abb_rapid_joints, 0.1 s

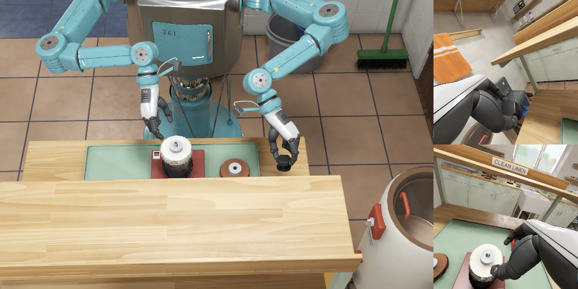R joints 93 26 -77 115 -133 89 -71, 521 -13 220, 11 39 -91, 96 -27 0, 33, tips 15 14 124, 15 80 126, 6 44 74. L joints 124 46 -116 103 49 -85 119, 628 328 258, 40 7 -91, -53 -79 -29, 19, tips 15 -23 124, 15 -70 125, 6 -44 64. Torso joints 264. Base. Camera 1506 192 1572, -57 -3 -82, -7 100 1
T_ROB_R: MoveAbsJ [92.8,25.7,-76.9,115.3,-132.6,89.5,-71.4], vmax, fine, tool0;
T_ROB_R: g_MoveTo 33.3;
T_ROB_R: Set_thumb [15.1,13.6,124.5];
T_ROB_R: Set_index [15.2,80.3,125.5];
T_ROB_R: Set_middle [6.1,43.6,73.9];
T_ROB_L: MoveAbsJ [124.4,45.9,-116.2,102.8,48.7,-84.8,119.5], vmax, fine, tool0;
T_ROB_L: g_MoveTo 19.0;
T_ROB_L: Set_thumb [14.6,-23.3,124.0];
T_ROB_L: Set_index [14.6,-70.4,124.7];
T_ROB_L: Set_middle [6.5,-44.2,63.5];
Set_torso [263.9];
Set_base [0.0,0.0,0.0];

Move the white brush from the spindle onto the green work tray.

T_ROB_R: MoveAbsJ [90.9,22.7,-79.3,111.3,-136.1,87.1,-71.0], vmax, fine, tool0;
T_ROB_R: g_MoveTo 26.8;
T_ROB_R: Set_thumb [15.2,21.6,123.5];
T_ROB_R: Set_index [15.2,73.3,124.5];
T_ROB_R: Set_middle [6.1,43.6,72.9];
T_ROB_L: g_MoveTo 3.5;
T_ROB_L: Set_thumb [16.7,-45.0,118.0];
T_ROB_L: Set_index [17.6,-49.9,119.0];
T_ROB_L: Set_middle [6.5,-44.3,63.4];
Set_base [-0.1,0.0,0.0];
